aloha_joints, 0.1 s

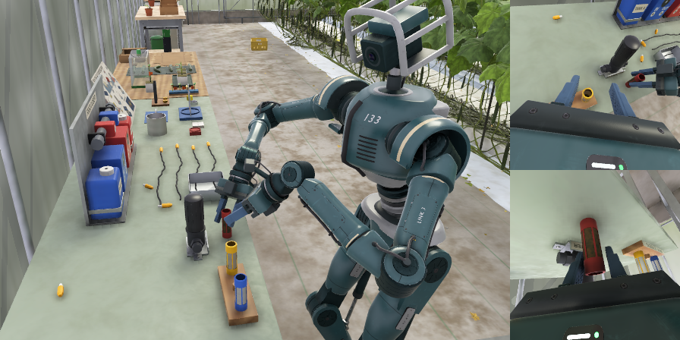R joints 58 55 -80 117 -131 47 28, 473 -130 62, 48 43 -77, -66 75 0, 38. L joints 51 40 -49 123 -131 70 27, 492 70 202, 58 -49 -65, -64 -77 1, 56. Torso joints 434. Base. Camera 754 1057 792, -28 -86 -42, -95 30 0
[0.891, 0.706, -0.860, 2.145, -2.283, 1.229, 0.467, 0.51, 1.019, 0.962, -1.395, 2.049, -2.286, 0.825, 0.493, 0.35, 0.434, 0.000, 0.000, 0.000]

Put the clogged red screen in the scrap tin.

[0.891, 0.707, -0.860, 2.145, -2.283, 1.229, 0.468, 0.51, 1.019, 0.962, -1.395, 2.049, -2.286, 0.825, 0.493, 0.22, 0.434, 0.000, 0.000, 0.000]
